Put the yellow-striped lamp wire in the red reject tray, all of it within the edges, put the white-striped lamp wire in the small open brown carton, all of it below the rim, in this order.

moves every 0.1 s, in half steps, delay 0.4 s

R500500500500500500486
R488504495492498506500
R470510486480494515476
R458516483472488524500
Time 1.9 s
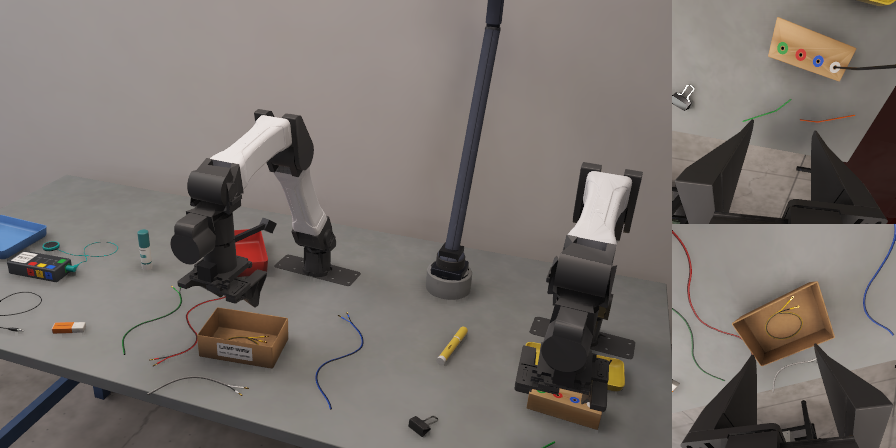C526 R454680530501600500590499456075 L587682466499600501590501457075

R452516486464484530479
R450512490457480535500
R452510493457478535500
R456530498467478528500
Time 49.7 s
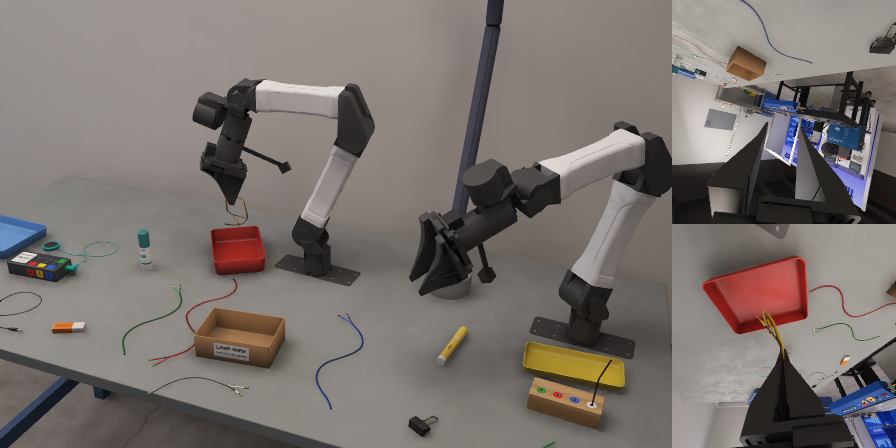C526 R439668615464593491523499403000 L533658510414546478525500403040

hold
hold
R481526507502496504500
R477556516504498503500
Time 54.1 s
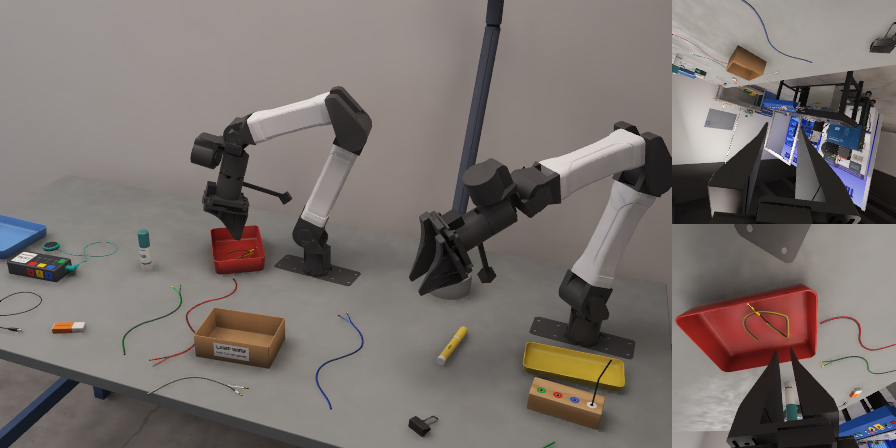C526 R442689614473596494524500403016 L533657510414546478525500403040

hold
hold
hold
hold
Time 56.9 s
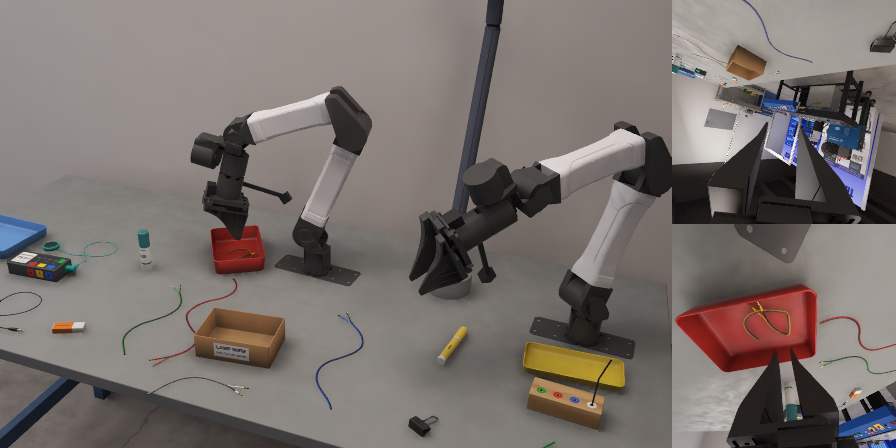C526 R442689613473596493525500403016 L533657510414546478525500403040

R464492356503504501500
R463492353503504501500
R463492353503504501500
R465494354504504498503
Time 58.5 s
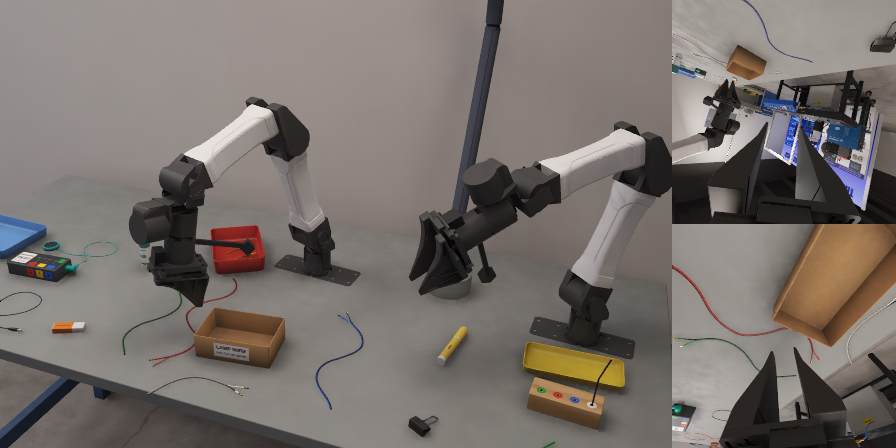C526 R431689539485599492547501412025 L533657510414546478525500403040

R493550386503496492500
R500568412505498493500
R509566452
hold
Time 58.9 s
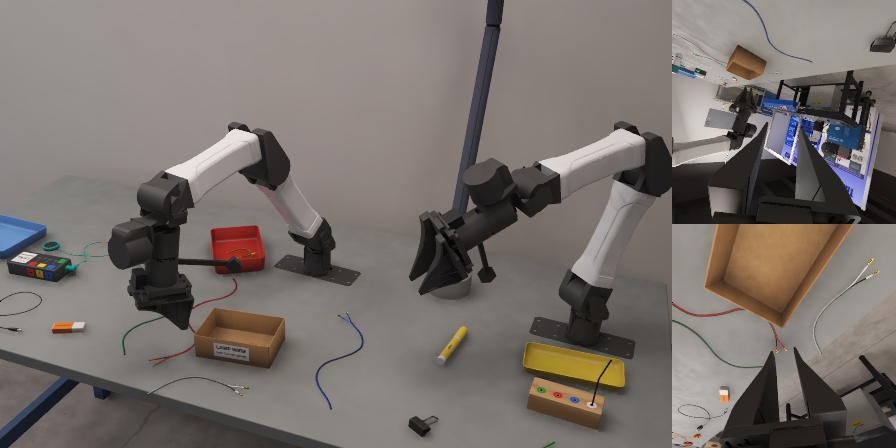C526 R428688518486599491551500414025 L533657510414546478525500403040

hold
R509512500
hold
hold
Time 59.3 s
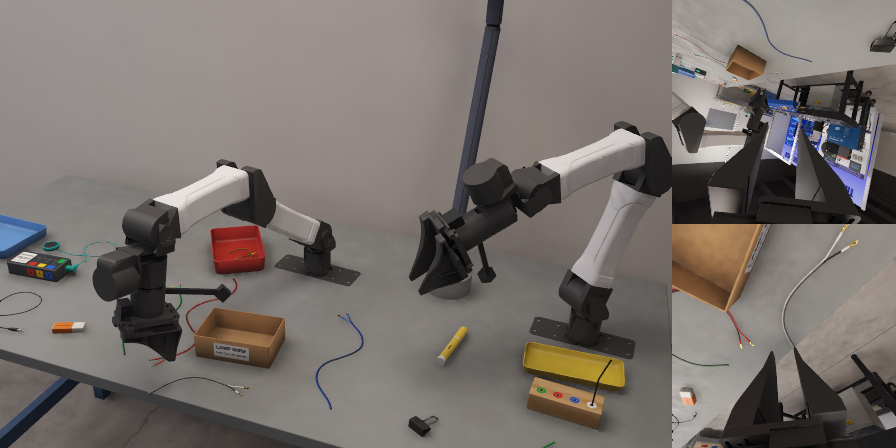C526 R426695504487599490553498415025 L533657510414546478525500403040

R504534491501502497500
R504560487501502497500
R505580488
R508592489503502496500
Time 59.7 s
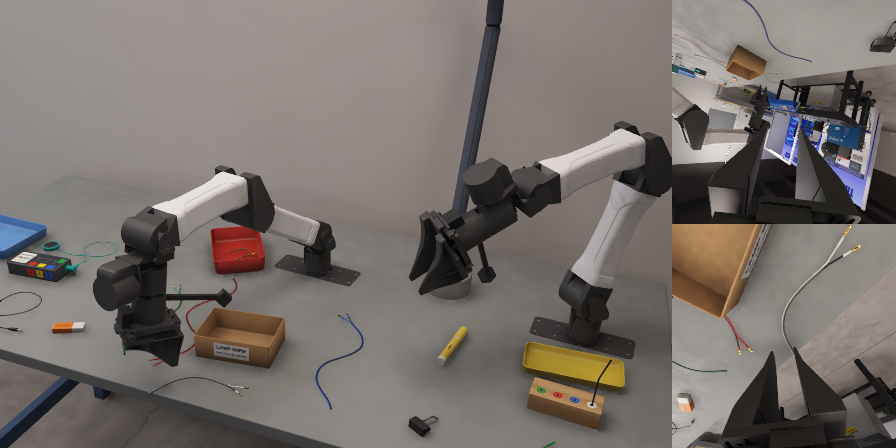C526 R426696504488599491553499415025 L533657510414546478525500403040

R505578488
R503556483496500502500
R500544482
R503540487498500501500
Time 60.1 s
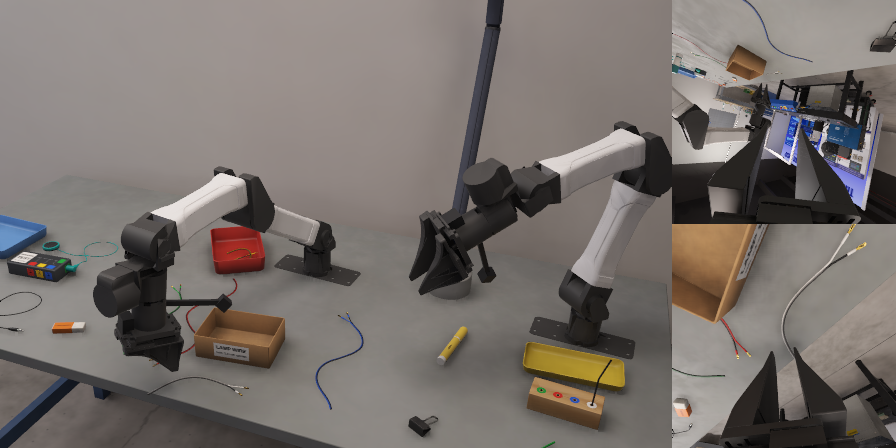C526 R427701505489599493553500415025 L533657510414546478525500403040

hold
R504534491500500500497
hold
R504534491500500500497
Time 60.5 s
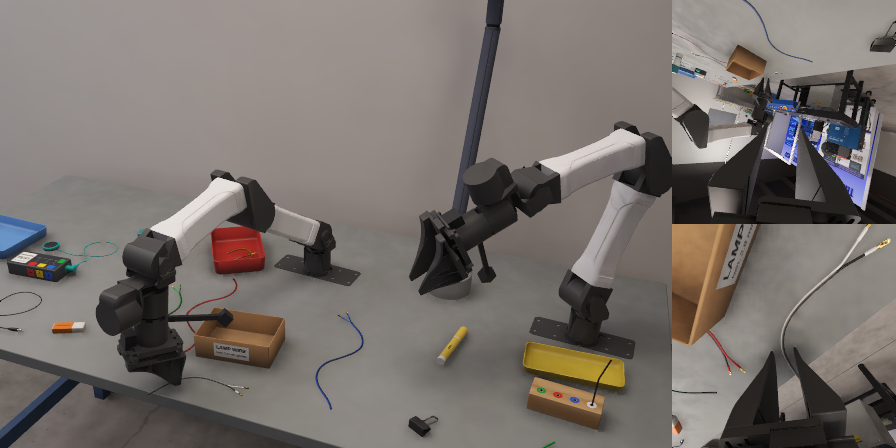C526 R427707504489599493553500415025 L533657510414546478525500403040

hold
R504534491500500500497
hold
R504534491500500500497
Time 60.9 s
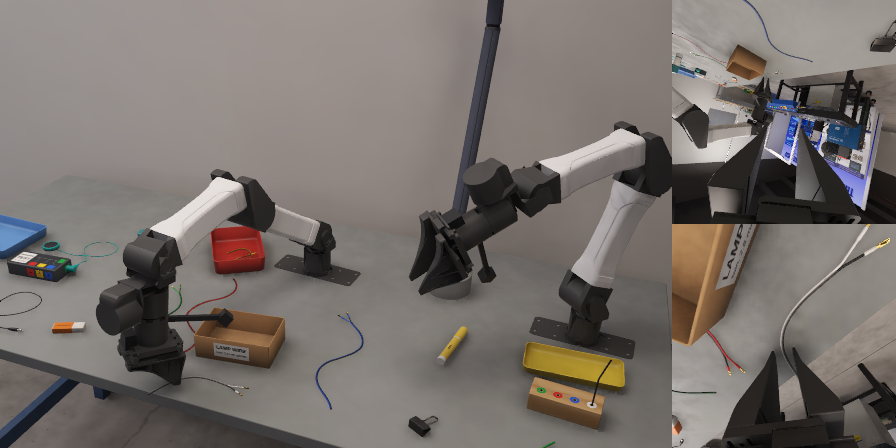C526 R427707504489599493553500415020 L533657510414546478525500403040

hold
R505534493500500500497
hold
R505534493500500500497
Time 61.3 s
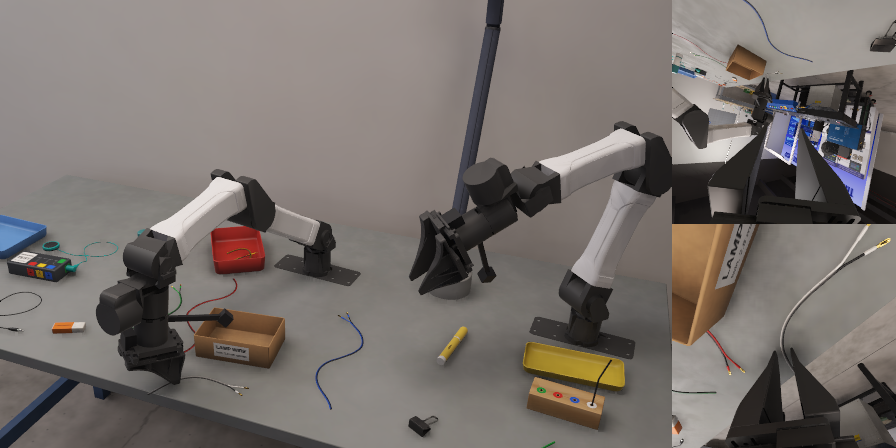C526 R427707504489599493553500415015 L533657510414546478525500403040

hold
R505534493501500497497
hold
R505534493501500497497
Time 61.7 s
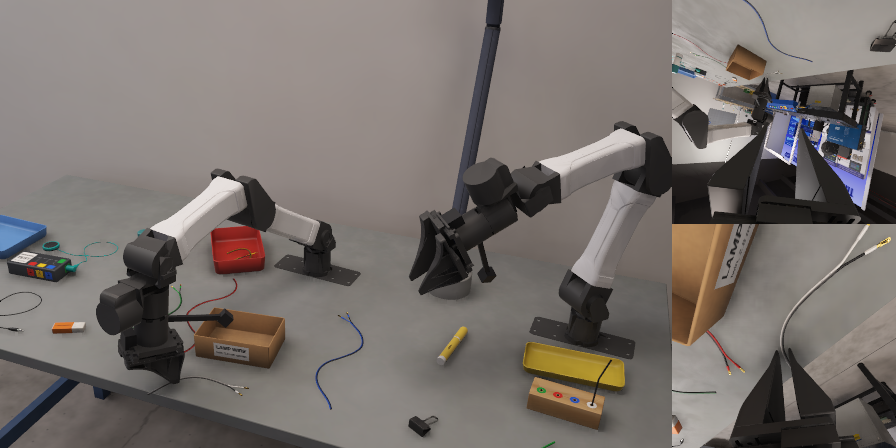C526 R427707504489599493553500415010 L533657510414546478525500403040

hold
hold
hold
R505498497499500498500
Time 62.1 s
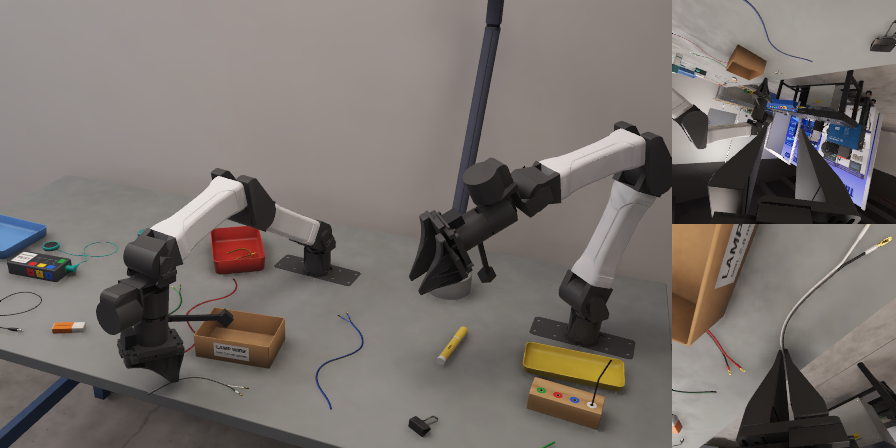C526 R427707504488599493553500415000 L533657510414546478525500403040

R507462501497500499500
R502430499494500501500
R495400496489500505500
R495370494482502509500
R496350493477502512500
R503340501473502514500
R507332505472502516500
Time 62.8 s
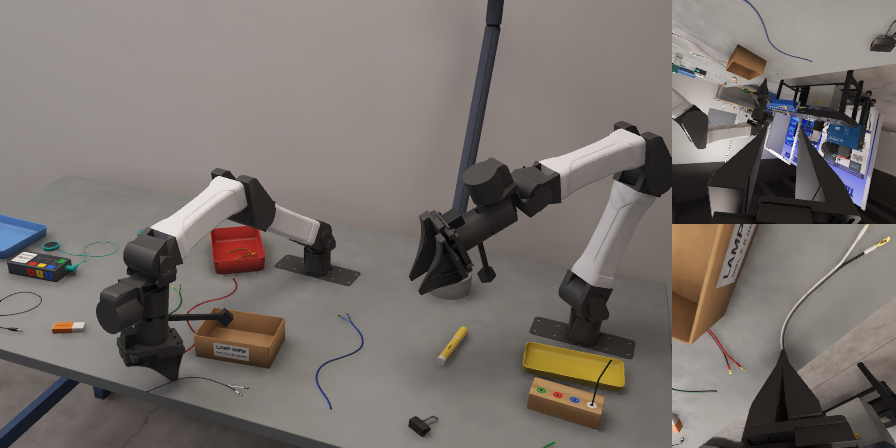C526 R427705504489599493553500415000 L533657510414546478525500403040

R500320500464504521500
R497316499461504525500
R512330514464506523500
R531352534473508518500
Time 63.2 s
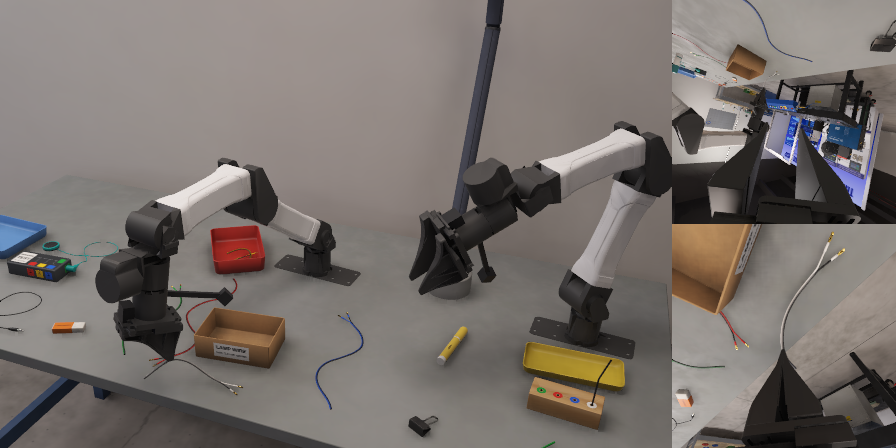C526 R426689503483597484553495415000 L533657510414546478525500403040

R556378561487510509500
R577412584500512500500
R590444597512514492500
R600472611520514485500
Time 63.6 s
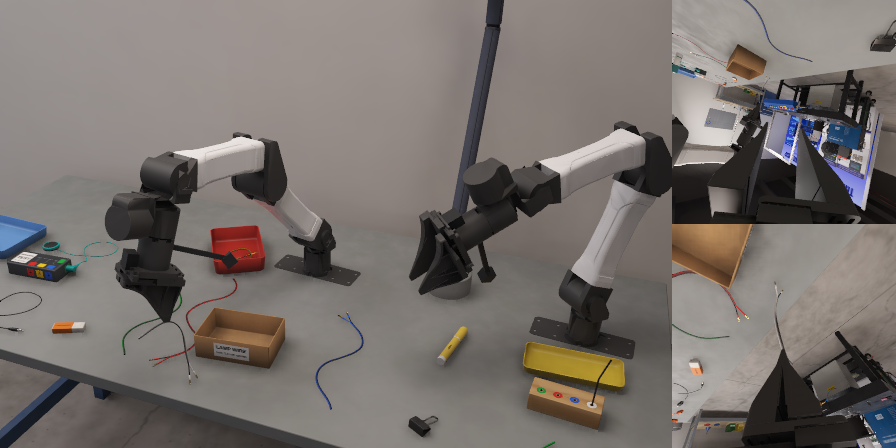C526 R427668504474592471553488416000 L533657510414546478525500403040

R601492614521516485500
R595498611518514486500
R582498595512512492500
R566492572503510496500
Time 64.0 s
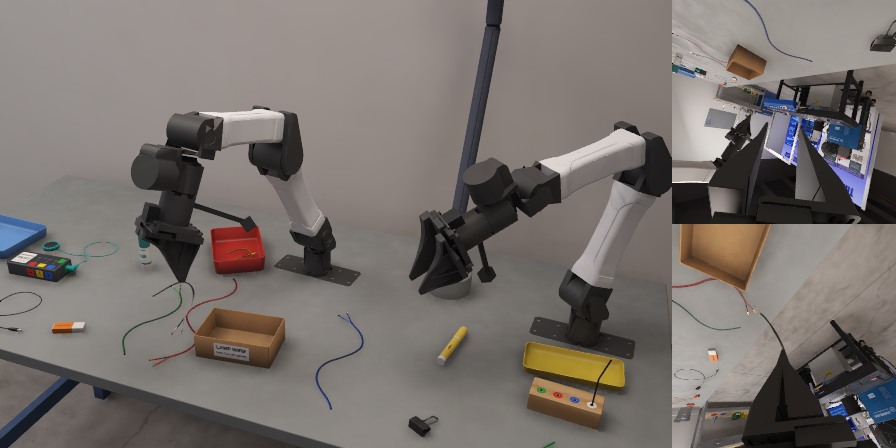C526 R434657512472591469550486415000 L533657510414546478525500403040

R544492547
hold
hold
hold
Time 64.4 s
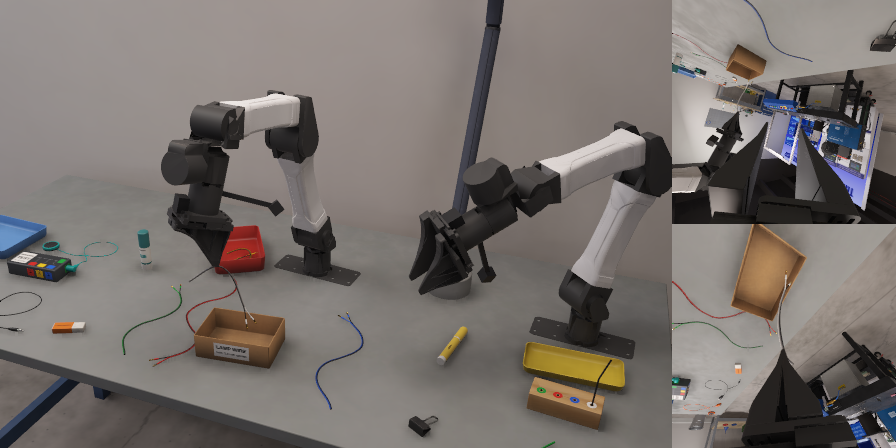C526 R448657527477595478546491411000 L533657510414546478525500403040

hold
hold
hold
hold
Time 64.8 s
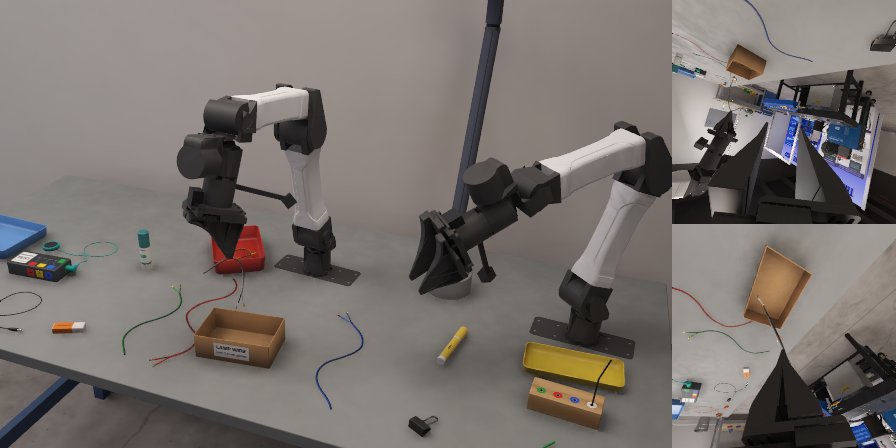C526 R451657530478595479544491411000 L533657510414546478525500403040

hold
hold
hold
hold
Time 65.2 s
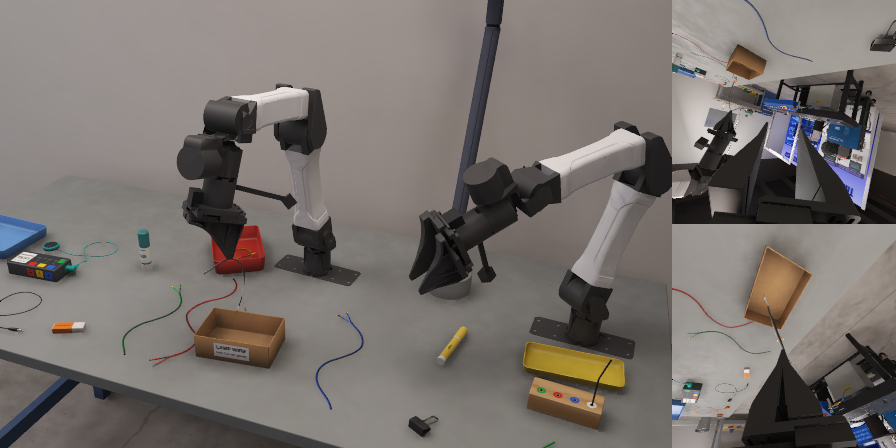C526 R451657530478595479544491411000 L533657510414546478525500403040

hold
hold
hold
hold
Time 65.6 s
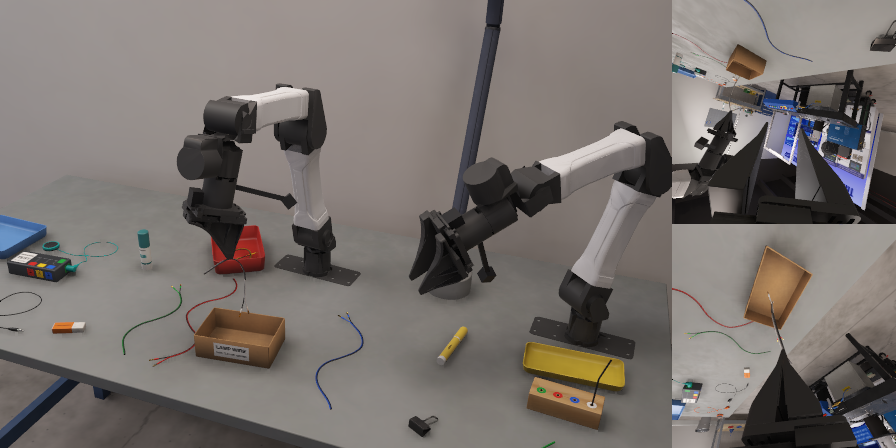C526 R451657530478595479544491411000 L533657510414546478525500403040

hold
R511504499503502501500
R523512497510502497500
R534516487
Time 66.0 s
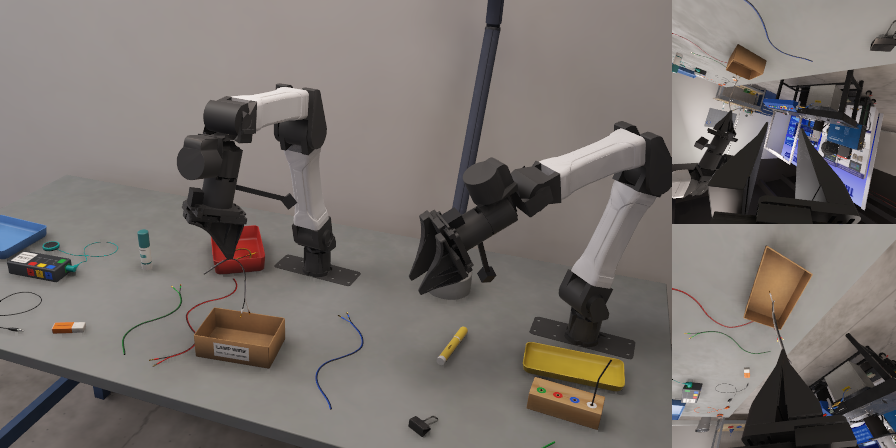C526 R451657530478595479544491411000 L533657510414546478525500403040

R543520478509500495500
R539544475512502494500
R527568475514502493500
R508592485517504494500
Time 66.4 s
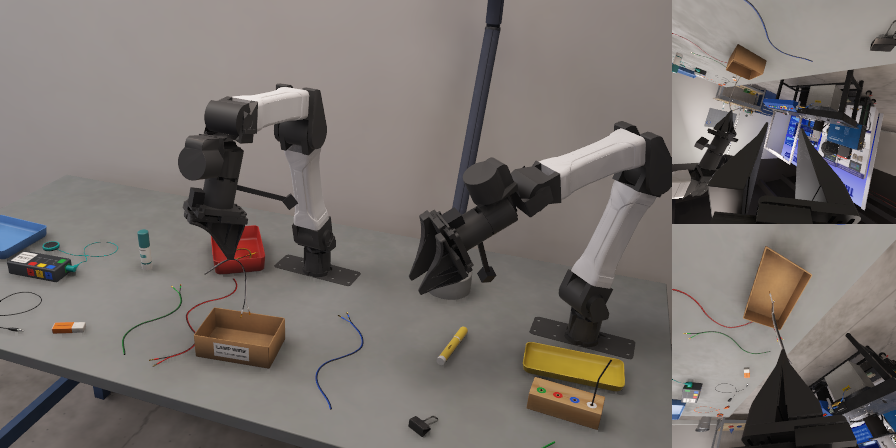C526 R452657530478595479544491411000 L533657510414546478525500403040

R488612495520504494500
R475610504514502497500
R469598505504502500500
R466584508496500502500
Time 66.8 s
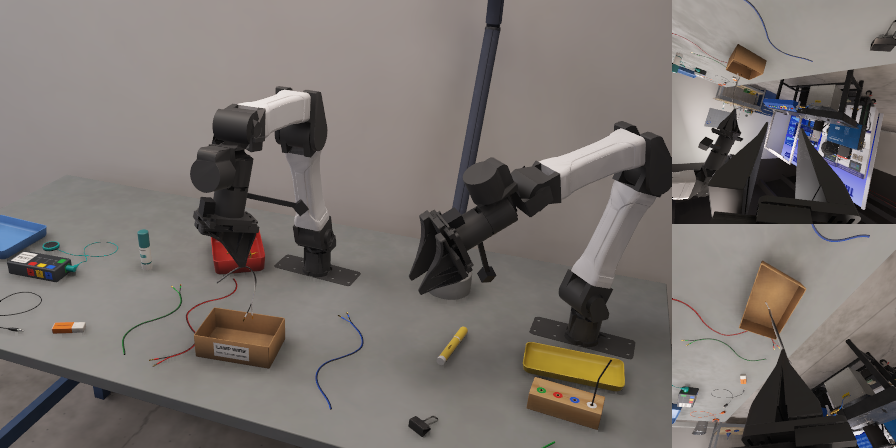C526 R457661527481597483545493411000 L533657510414546478525500403040

R463578510492500502500
R465572507
R467566501
R470568499490496503500
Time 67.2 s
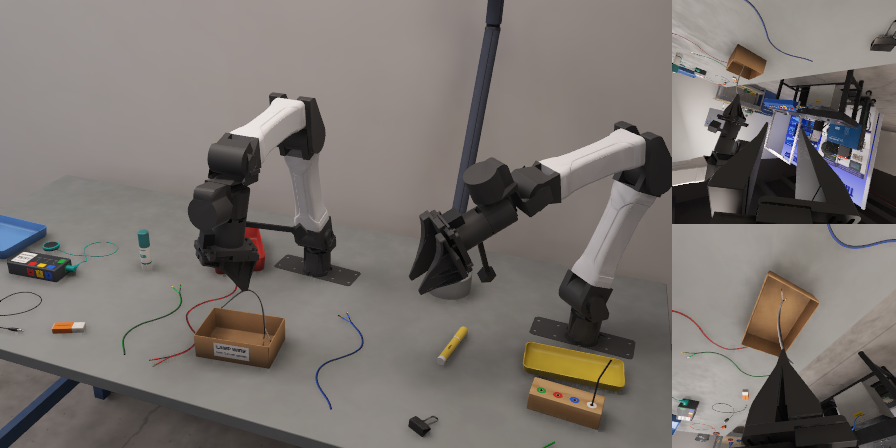C526 R456675529484598492544499410000 L533657510414546478525500403040

R475576499492496502500
R479580499494496501500
R482582500496496500500
R488582504499496498500
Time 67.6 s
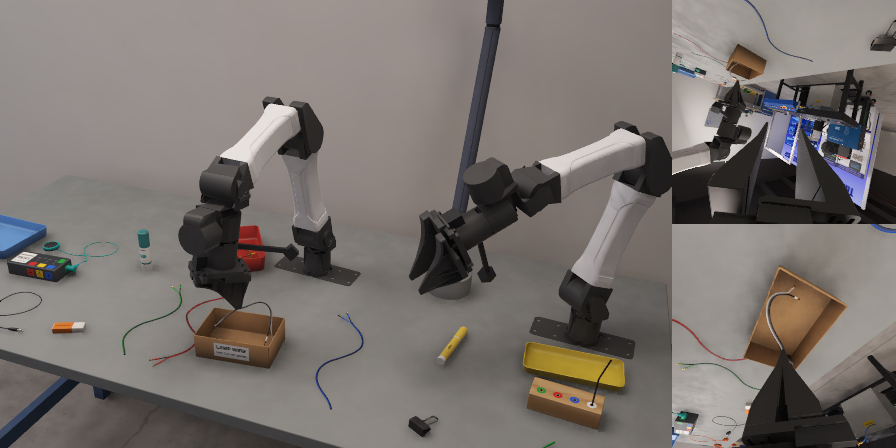C526 R453686532485599494542501409000 L533657510414546478525500403040

R490580507503498496500
R495566507
hold
hold
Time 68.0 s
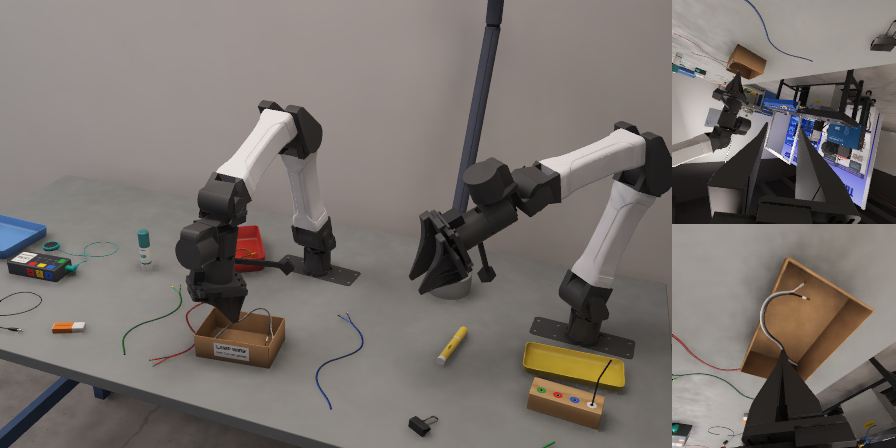C526 R451695534485599493543500410000 L533657510414546478525500403040

hold
R497514499499498498500
hold
hold
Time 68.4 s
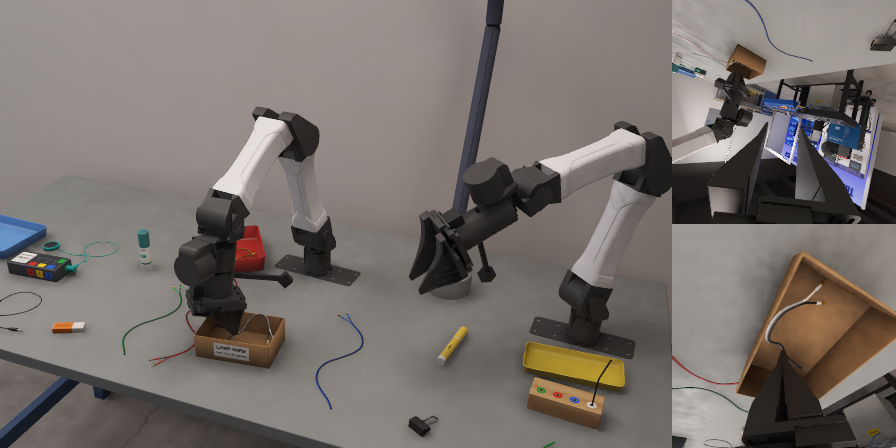C526 R450703535486599494543501410000 L533657510414546478525500403040

R492506493495498507500
R485498483487496518500
R478498480484496526500
R474496480482496531500
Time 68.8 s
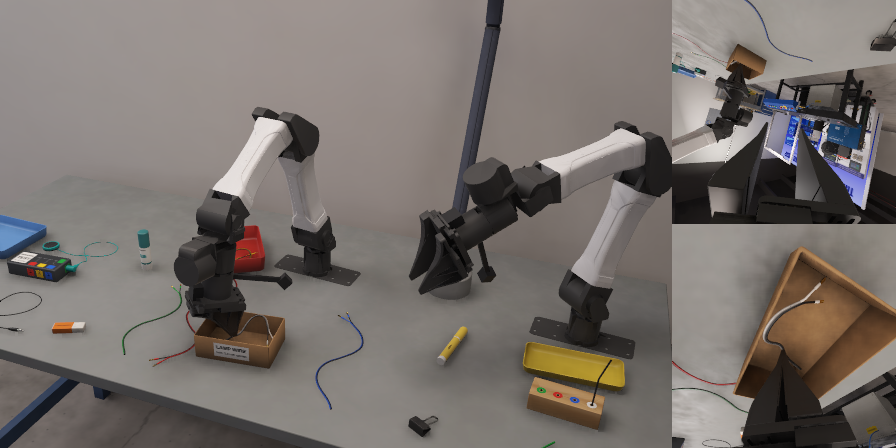C526 R450703534485599493543500410000 L533657510414546478525500403040

R470492486482496534500
R472490490483496533500
R475492495487498527500
hold
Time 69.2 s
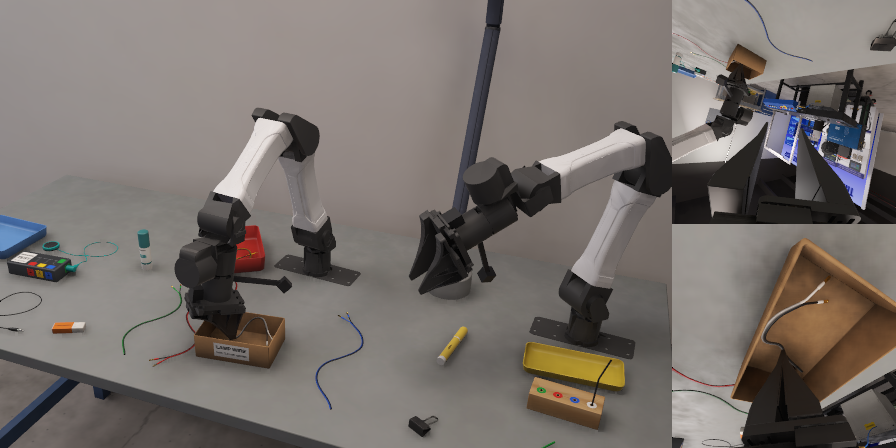C526 R449705534481598491544500410000 L533657510414546478525500403040

hold
hold
hold
hold
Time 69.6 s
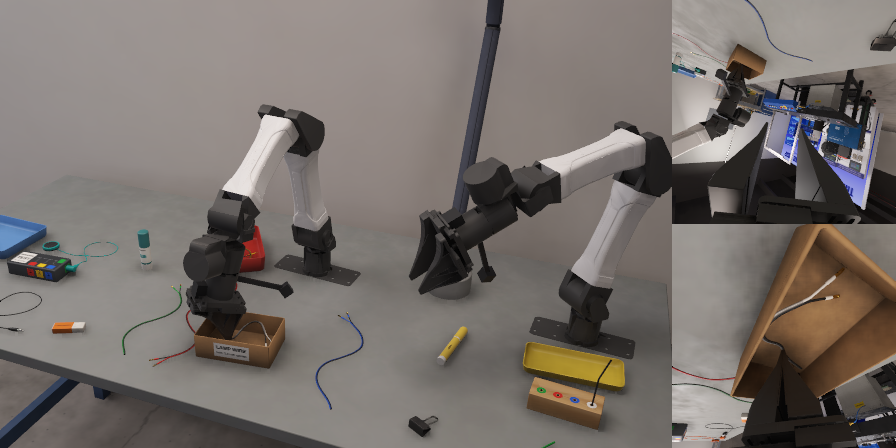C526 R447704533471595486544500410000 L533657510414546478525500403040

R497492499
hold
hold
R498492501498498505516
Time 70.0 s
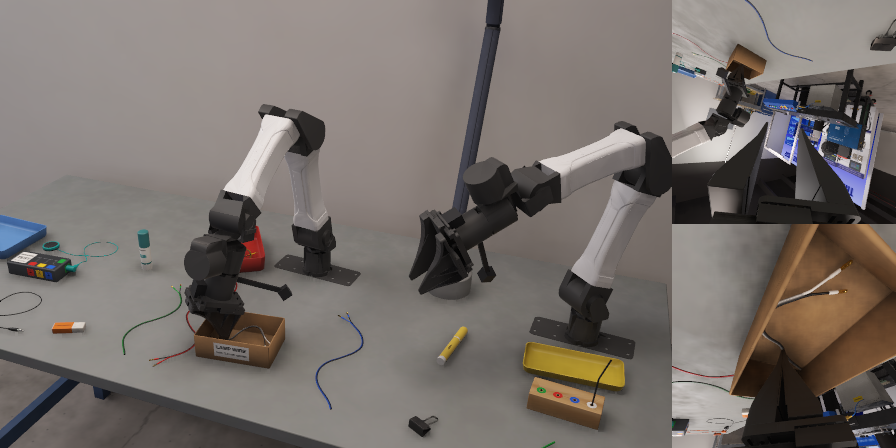C526 R445704533468594485544500410000 L533657510414546478525500403040

hold
hold
R499492498
R500486500
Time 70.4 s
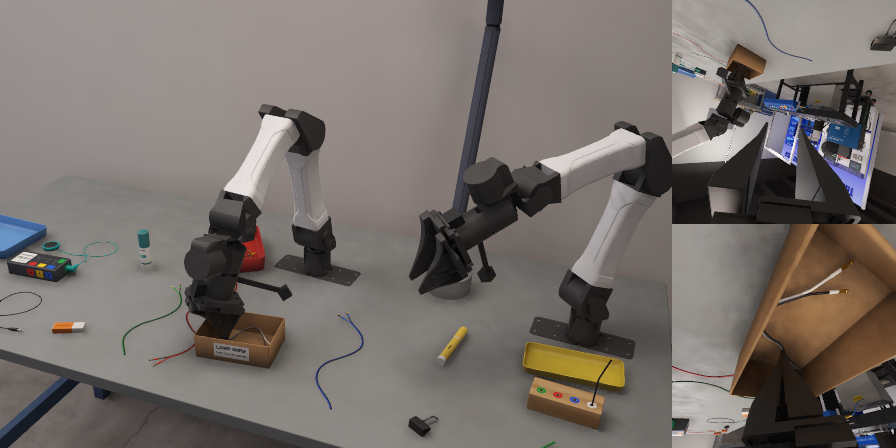C526 R445704533468594485544500410005 L533657510414546478525500403040

R510460506501500502500
R519428515504502500500
R525390514
R530360514502502499528
R539360532
R556380566503504501540
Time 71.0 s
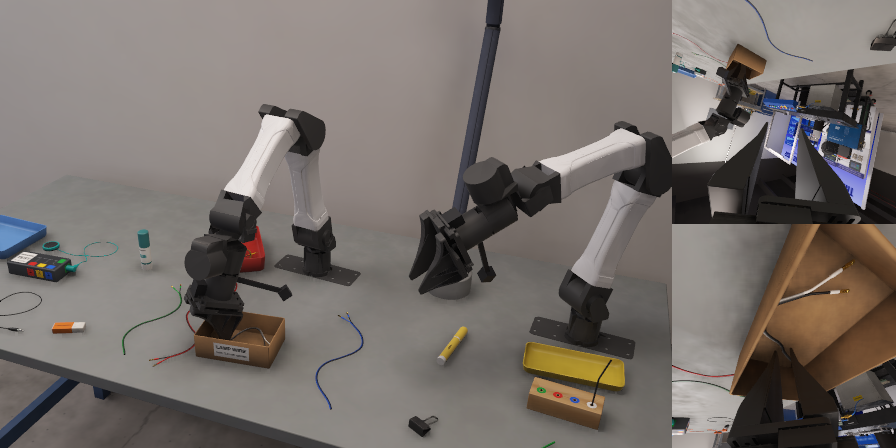C526 R445704533468594485544501410016 L533657510414546478525500403040

R569406595506504499531
R571426607506504499500
R558452592
hold
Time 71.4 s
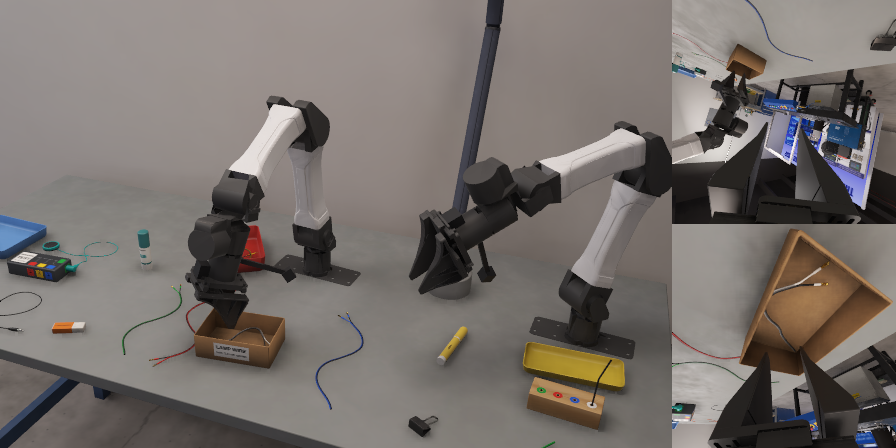C526 R448691533468593484544500410044 L533657510414546478525500403040

R525494548
hold
hold
hold
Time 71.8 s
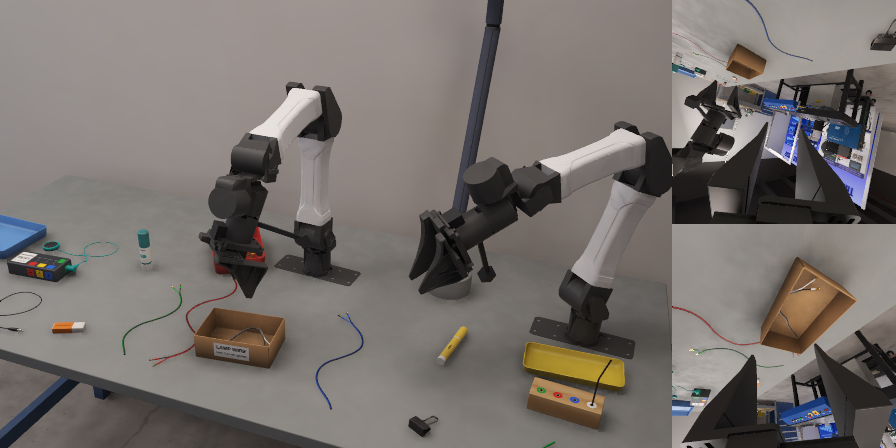C526 R455678541467593482544498410075 L533657510414546478525500403040

hold
hold
hold
hold
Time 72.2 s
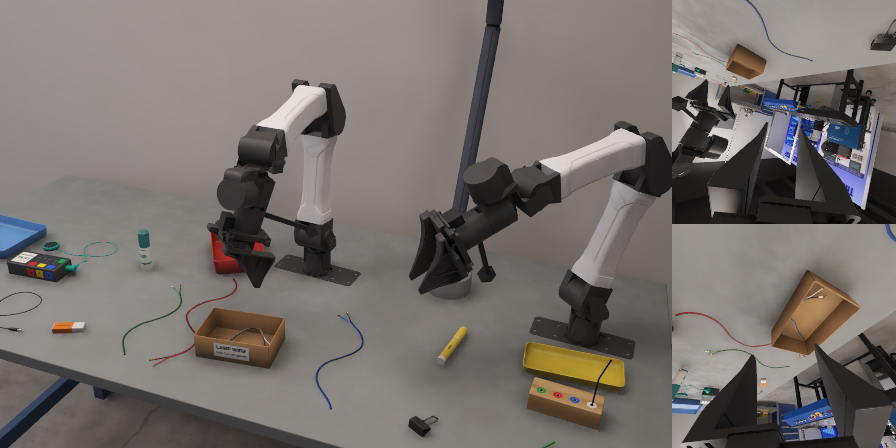C526 R458677546467593484544500410075 L533657510414546478525500403040

hold
hold
hold
hold
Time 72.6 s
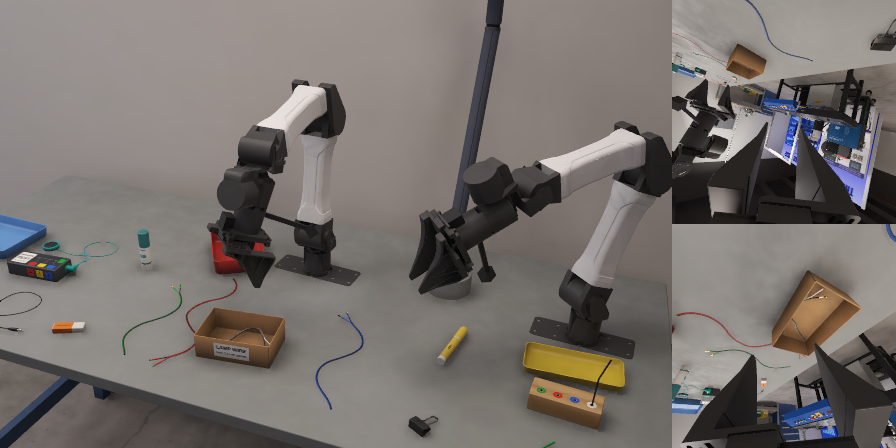C526 R458677546468593484543500410075 L533657510414546478525500403040

hold
hold
hold
hold
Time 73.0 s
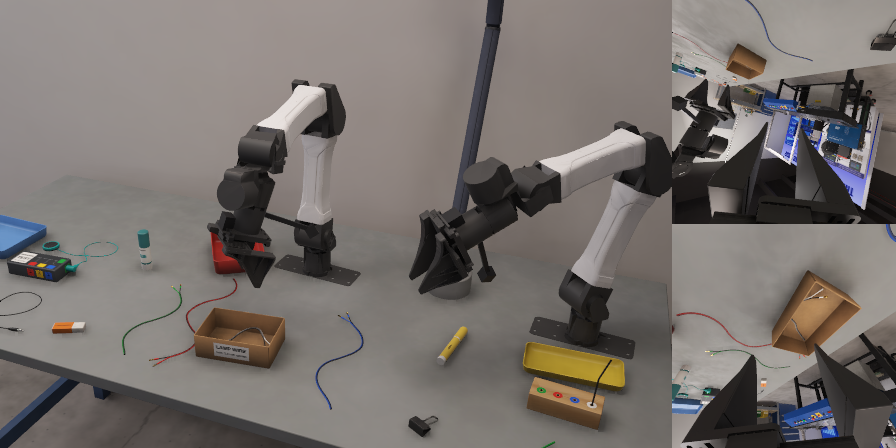C526 R458677546468593484543500410075 L533657510414546478525500403040

done
